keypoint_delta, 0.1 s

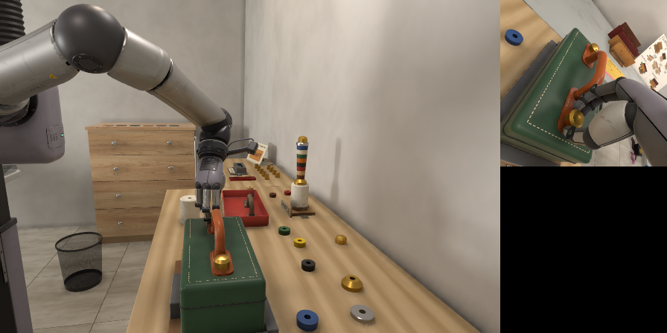R -68 227 580, 0 100 1, -7 1 -100, 25, tips 12 21 105, 20 58 105, 5 58 105, -8 34 56. Base. Camera 1168, 0 21 98, 100 -2 0

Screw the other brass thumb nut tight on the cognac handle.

R500500501499500494500499503t500500500i500500500m500500500r500500499 B500500500
